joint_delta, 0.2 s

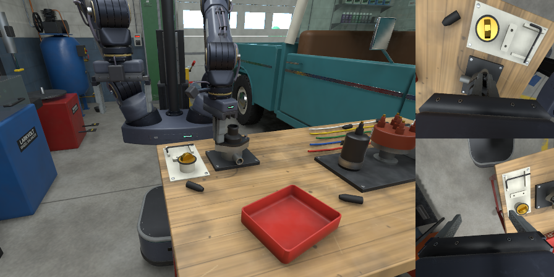R joints -30 29 -11 81 -14 78 24, 483 -105 1016, 0 0 -100, 0 100 0, 110. L joints -40 37 -40 91 4 61 116, 492 146 921, 0 -1 -100, -93 -37 0, 9. Torso joints 447. Base. Camera 1081 47 1187, -91 10 -41, 11 99 0

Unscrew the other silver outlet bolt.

L462522437501547502710510 B500500500
